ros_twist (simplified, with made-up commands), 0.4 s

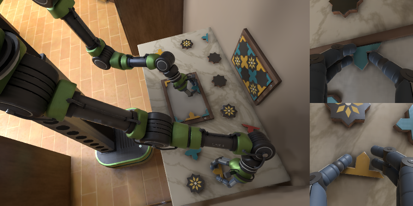R 558 -468 862, -55 10 -83, -9 98 19, 30, tips 0 -24 146, 12 23 147, -12 23 147. L 585 -45 871, 67 2 -74, -22 -95 -23, 22, tips 0 21 145, 12 -16 145, -12 -21 147. Camera 382 -495 1670, -2 46 -89, 98 -18 -12

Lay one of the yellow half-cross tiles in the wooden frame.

right_twist: {linear: {x: 0.000, y: 0.000, z: 0.000}, angular: {x: 0.00, y: 0.00, z: 0.00}}
right_gripper: {position: 0.031}
right_thumb: {thumb_x: 0.000, thumb_y: 0.000, thumb_z: 0.000}
right_index: {index_x: 0.000, index_y: 0.000, index_z: 0.000}
right_middle: {middle_x: 0.000, middle_y: 0.000, middle_z: 0.000}
left_twist: {linear: {x: 0.013, y: 0.001, z: 0.000}, angular: {x: 0.00, y: 0.00, z: 0.00}}
left_gripper: {position: 0.024}
left_thumb: {thumb_x: 0.000, thumb_y: 0.000, thumb_z: 0.000}
left_index: {index_x: 0.000, index_y: -0.003, index_z: 0.001}
left_middle: {middle_x: 0.000, middle_y: 0.003, middle_z: 0.000}
